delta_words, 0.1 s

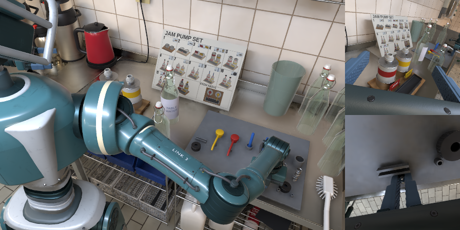R 305 797 492, 0 100 0, 91 0 -41, 10. L -500 546 938, 98 10 16, 16 1 -99, 110. Base. Camera 819, 0 68 73, 100 0 0

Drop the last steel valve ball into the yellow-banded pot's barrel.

R left 1 up 23 away 1 close 10 L right 0
